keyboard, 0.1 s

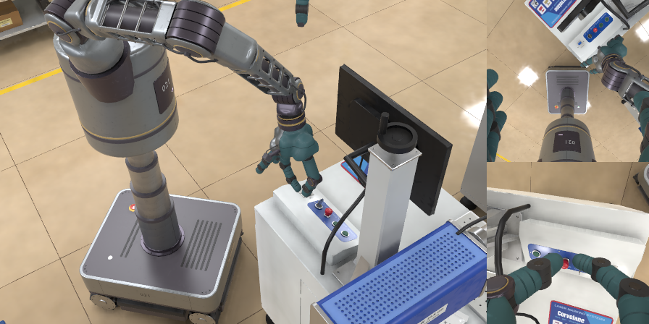R 97 1368 1231, 11 97 -20, -62 23 75, 13, tips 0 -22 232, 37 164 207, 0 20 235, -37 164 206. L 128 808 1446, 0 100 0, -23 0 -97, 202, tips 0 120 232, 37 -117 234, 0 -117 234, -37 -117 234. Camera 2365, -5 71 70, 100 6 0

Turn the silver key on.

R> d11 f14 w12 i1 e3 x1
